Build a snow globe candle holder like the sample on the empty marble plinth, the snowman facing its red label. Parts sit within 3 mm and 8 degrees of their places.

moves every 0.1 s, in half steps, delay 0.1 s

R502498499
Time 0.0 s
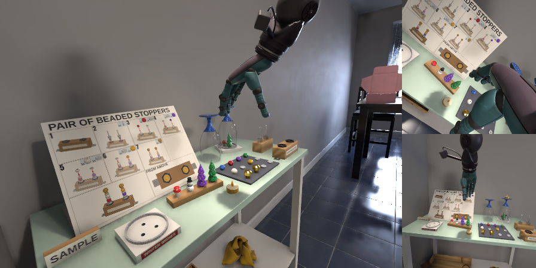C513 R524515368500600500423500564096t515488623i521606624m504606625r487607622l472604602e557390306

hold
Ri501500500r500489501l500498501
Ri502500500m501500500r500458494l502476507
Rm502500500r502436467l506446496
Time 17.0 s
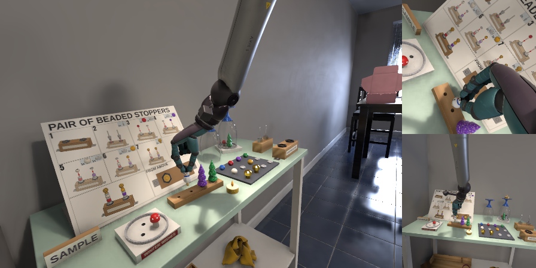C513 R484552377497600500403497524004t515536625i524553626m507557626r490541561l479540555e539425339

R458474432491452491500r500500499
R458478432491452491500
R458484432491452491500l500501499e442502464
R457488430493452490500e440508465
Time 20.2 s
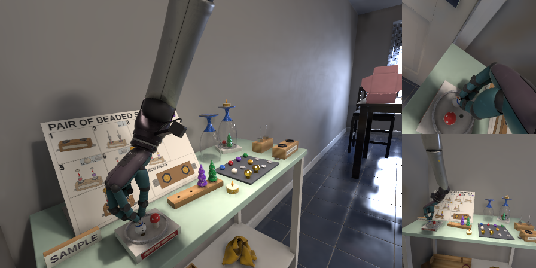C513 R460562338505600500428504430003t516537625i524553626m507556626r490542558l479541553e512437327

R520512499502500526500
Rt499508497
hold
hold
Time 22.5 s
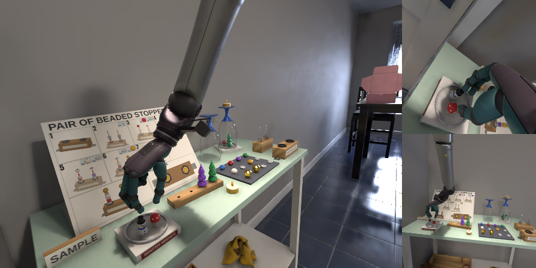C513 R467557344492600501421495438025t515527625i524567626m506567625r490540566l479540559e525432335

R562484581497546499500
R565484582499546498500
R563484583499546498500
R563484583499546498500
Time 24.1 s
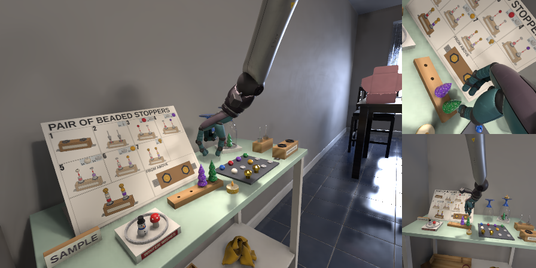C513 R504548394496600501405496532025t515527625i524567626m506567625r490540566l479539560e551424343

hold
R501498497
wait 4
R500498496
hold
hold
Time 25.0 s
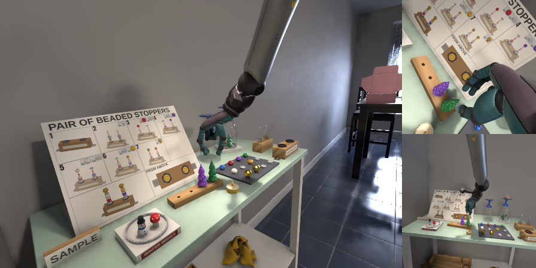C513 R505548395496600501406496533025t515527625i524567626m506567625r490540566l479539560e551424343

hold
R498518496t500497500i500503500m500503500
R498538496
R498558496
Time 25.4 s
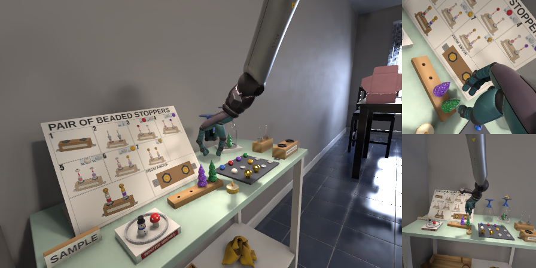C513 R504549395496600501406496533027t515526625i524568626m506568625r490540566l479539560e552424343

R501564497
R501560497
R501550497
R501532497
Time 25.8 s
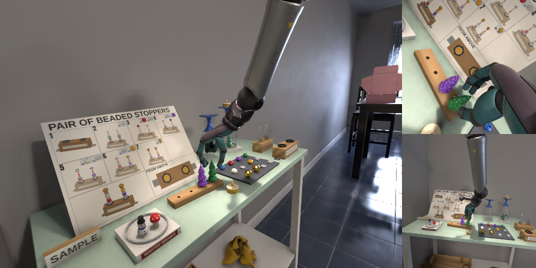C513 R504559395496600501406496533030t515524625i524570626m507569625r490540566l479539560e552432347

hold
hold
R501500497
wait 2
Rt500507500i500494500m500495500
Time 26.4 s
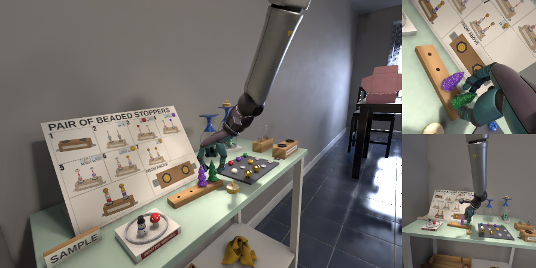C513 R504563394496600501406496533030t515524625i524570626m507569625r490540566l479539560e553435349

hold
Ri500494500m500495500
Rt500505500i500493500m500494500
Rt500505500i500494500m500495500
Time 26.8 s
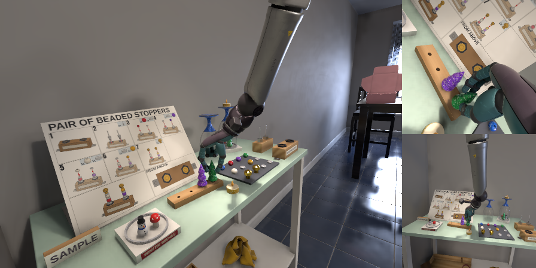C513 R504563394496600501406496533018t515531625i524563626m506564625r490540566l479539560e553436349

Rt500505500i500493500m500494500
Rt500502499i499497499m500499499
Rt501506498i499497498m500497498
Rt501511496i499496498m499495497r500500497l500500498
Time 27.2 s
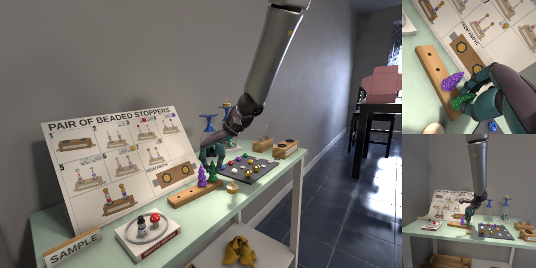C513 R504563394496600501406496533013t515532625i524559626m507561626r490540566l479539560e553435349

Rt502514496i499494498m499494498
R501488497r500500497l501500497
R501470497t501511496m500493497r500500497
R503448492500496500500t501511497r500500497l501501497
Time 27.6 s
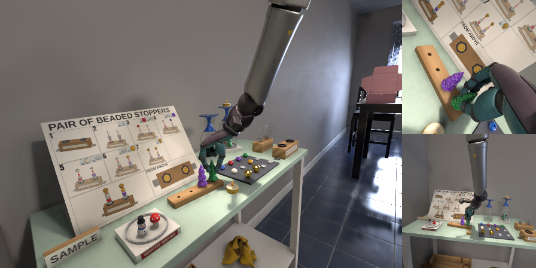C513 R504562394496600501406496533011t515534624i524558625m506562626r490540563l479539557e553435349

R507430479499492498500r500500497e486440467
R509420455496482497500
R511420428493472495500r500500497l500500498
R497434412492466493500
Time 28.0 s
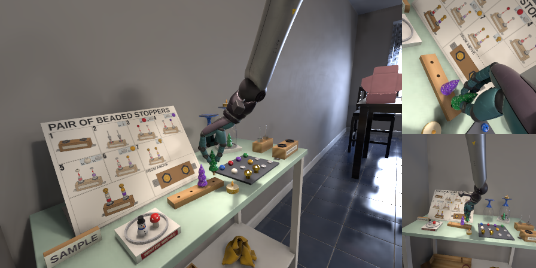C513 R505553392496600501404496529011t515534624i524558625m506561626r491540560l479540554e552427345

R475456412491462491500
R445478420491458491500r499501498l500501498
R418496424491458491500
R399506427493458490500e413516473
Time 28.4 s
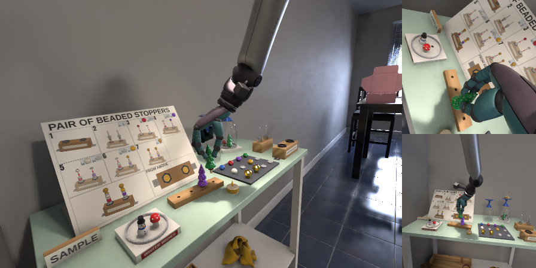C513 R500544376502600495400502506011t515534624i524558625m506561625r490540557l479541552e547418337

R390512425493458490500
R388512426493458490500r500502499l500501499
R388512426493458490500
R390512425495458489500
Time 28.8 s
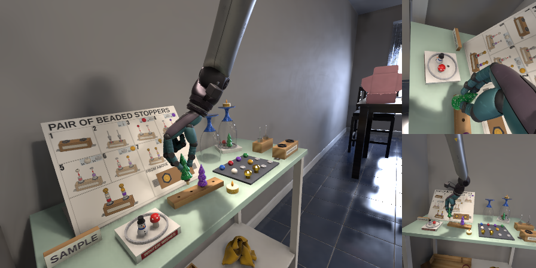C513 R482546364509599493402507481011t515534624i524558625m506561625r490542556l478542551e533421333

R388512426495458489500e409544460
R394514429495460489500e414550462
R407518437494462492500e423556466
R429526450495470494500e441558480
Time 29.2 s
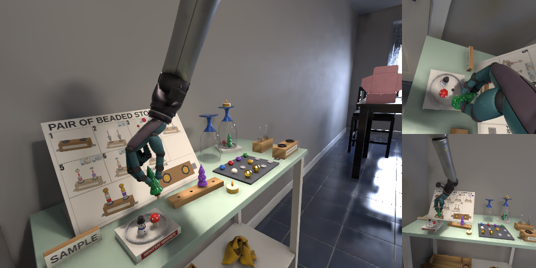C513 R464548353517598492410512458011t515534624i524558625m506561625r490543556l478542551e518428327

R453536467
R476534483
R492522493
R499510498
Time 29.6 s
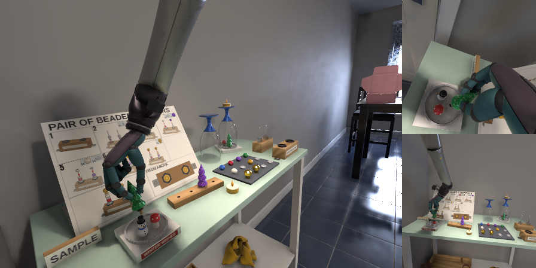C513 R456554347520598492415514449011t515534624i524558625m506561625r490543556l478542551e511436324

hold
hold
hold
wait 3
R504498500
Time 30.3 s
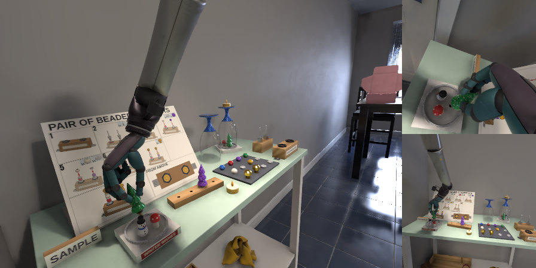C513 R456555347520598492415513449011t515534624i524558625m506561625r490543556l478542551e510437325

Rt500511496
hold
R503498501
hold
hold
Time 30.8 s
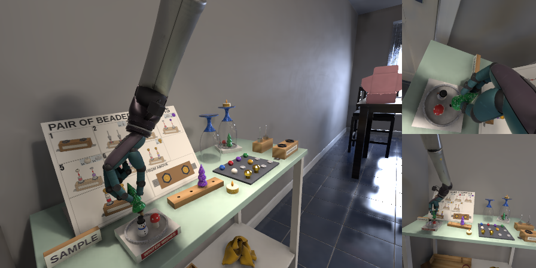C513 R456555347520598492415513449011t514534624i524558625m506561625r490543556l478542551e510437325

R503516501496500500500
R505532502492500502500
R504536503
R503526501495500504500
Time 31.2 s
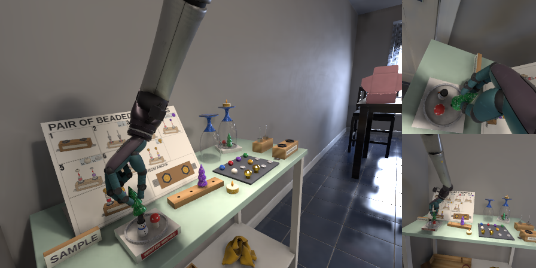C513 R456558347520598490415512449011t514534624i524558625m506561625r490543556l478542551e510440326

R505514497500500509500
R512508497504500518500
R520506495506500526500
R524508495508500530500
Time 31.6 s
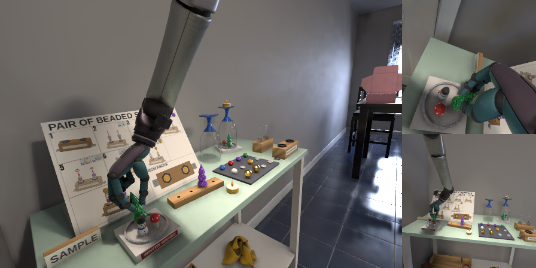C513 R457561347514599490414506449011t514534624i524558625m506561625r490543556l478542551e512442329

R522510496508500530500
R518512496506500526500
R512508497
R508504498
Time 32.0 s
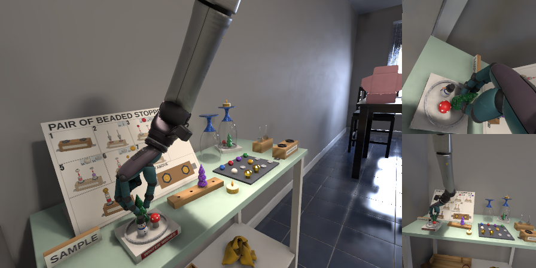C513 R459563347498600494414495449011t514534624i524558625m506561625r490543556l478542551e521440336

hold
hold
hold
Rt502509498i499498500r500501500
Rt501498501i500510502m500501499r500497503l501499501
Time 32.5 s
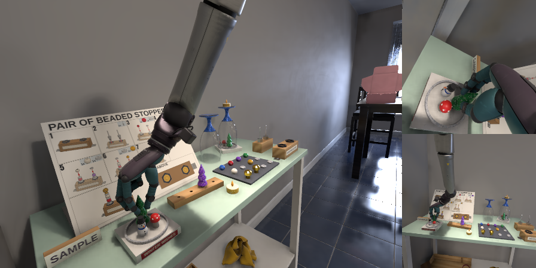C513 R460563347496600494415493449011t514534624i524558625m506562625r490543556l478542551e523440337

Rt501482503i500529503m500518502r500495525l503493511
Rt499466502i500533502m500532502r497517557l502498538
Rt500460498i498536497m498536501r496557562l497527555
Ri497523495m498525499r497565541l488563542
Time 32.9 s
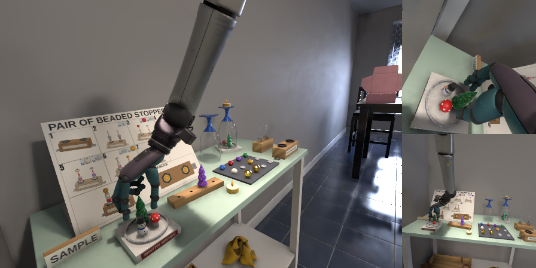C513 R460563347496600494414493449060t514511627i524588629m506584628r489542597l482534575e523440338

Rt501484496m498514498r500550511l491565515
Rm499508498l497537497
Rr500509498l501514494
R502496499t500501500i500502499m500500499r500501499l501503498
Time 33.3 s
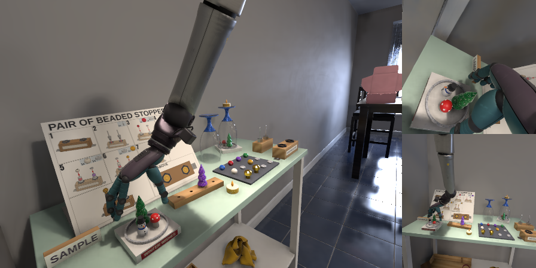C513 R460563347496600494415493449096t515489623i521601626m504605625r488604623l471600605e523440337

R502478499t500501501
R503458501e502468486
R507430514i500504499e508450480
R515414531500504500500e514440480
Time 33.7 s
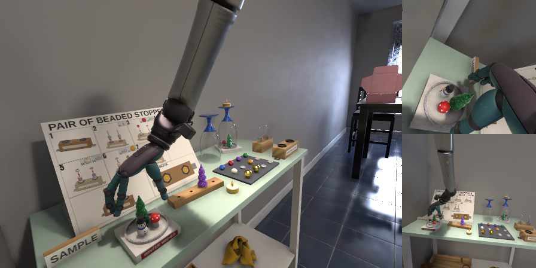C513 R460559347496600494415493449096t515489623i521599626m504604625r488604622l472602603e523438337

R522422545500518500500
R526440557501532497500
R533456573501544497500
R538458591501548497500
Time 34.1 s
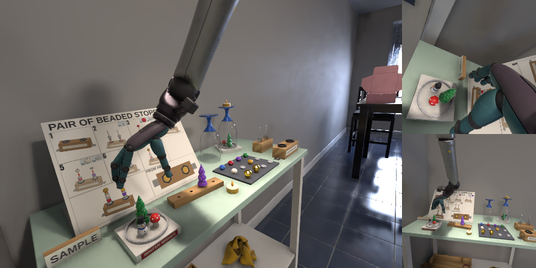C513 R463547354496600495409494458096t515490624i521603625m504604625r488604622l472602603e527429334

R542458600501550497500
R545456605501550497500
R547456604501550497500e519480497
R545456605501550497500
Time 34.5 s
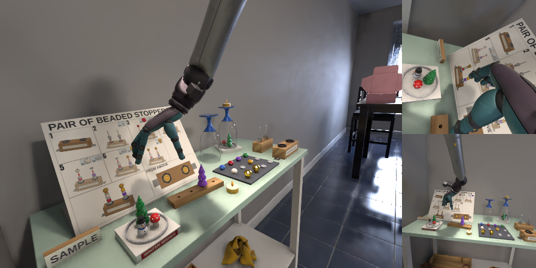C513 R470541371496600496401496486096t515490624i521603625m504604625r488604622l472602603e533424335

R544456603501550497500
R543456606501550497500
R545454605501550497500
R545454605501548497500
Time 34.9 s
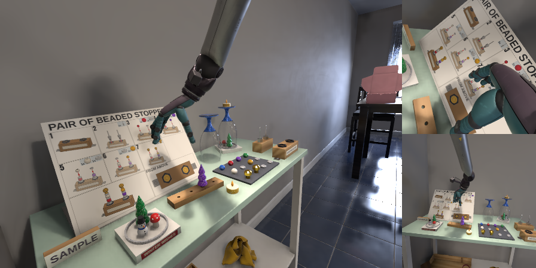C513 R477534389497600497401498515096t515490624i521603625m504604625r488604622l472602603e535421334

R543456601501548497500
R541458598501548497500
R538464591501550497500
R534468583501550497500
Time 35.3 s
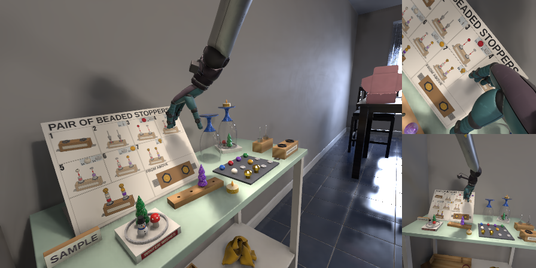C513 R484527406498600498409499542096t515490624i521603625m504604625r488604622l472602603e536420334

R533472575503550496500e465514488
R531474572502550495500e461518488
R533472582501546497500e463530498
R540468599501544497500
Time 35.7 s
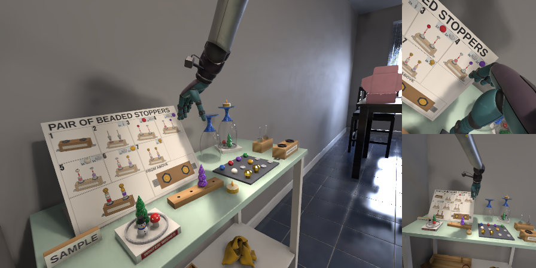C513 R489522419500600498425501566096t515490624i521603625m504604625r488604622l472602603e531422333

R550470616501542497500
R552470624499544498500
R553474626499546498500
R550476620499546498500
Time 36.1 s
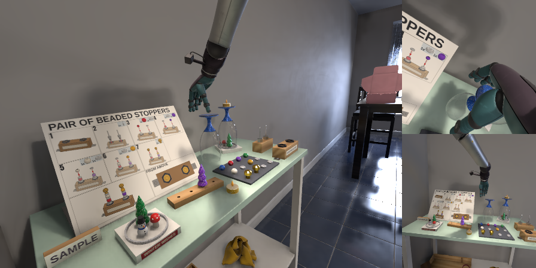C513 R497517439501600498443502582096t515490624i521603625m504604625r488604622l472602603e528431336

R541484598499538498500
R531490572499530498500
R518494540500520500500
R509496518502510499500
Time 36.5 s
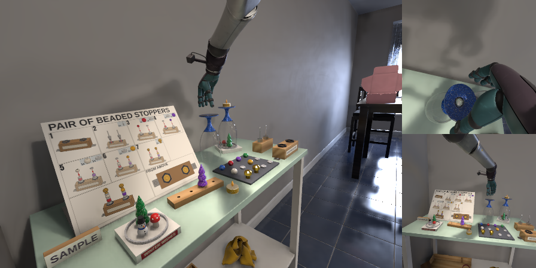C513 R504515455501600496462504592096t515490624i521603625m504604625r488604622l472602603e532447345

hold
hold
hold
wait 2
R499496494
